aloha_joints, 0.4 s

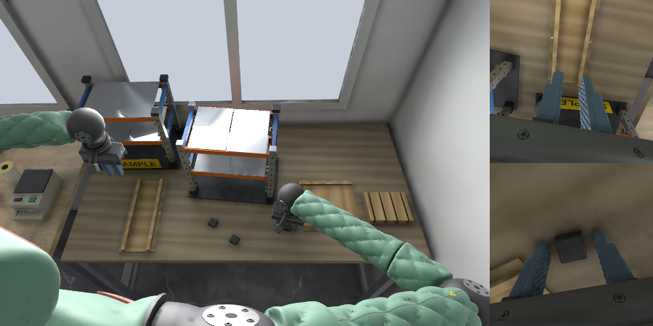R joints 33 61 -66 113 55 -75 61, 572 -348 15, 0 0 -100, 17 98 0, 50. L joints 78 56 -88 133 -101 89 -103, 556 191 313, 0 0 -100, 1 100 0, 19. Torso joints 910. Base. Camera 51 -285 1107, 58 9 -81, 11 -99 -3
[1.361, 0.976, -1.532, 2.317, -1.756, 1.547, -1.806, 0.17, 0.580, 1.069, -1.159, 1.981, 0.960, -1.308, 1.070, 0.46, 0.910, 0.000, 0.000, 0.000]

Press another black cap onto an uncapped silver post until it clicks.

[1.361, 0.976, -1.532, 2.317, -1.756, 1.547, -1.807, 0.17, 0.580, 1.069, -1.159, 1.980, 0.960, -1.308, 1.066, 0.09, 0.910, 0.000, 0.000, 0.000]
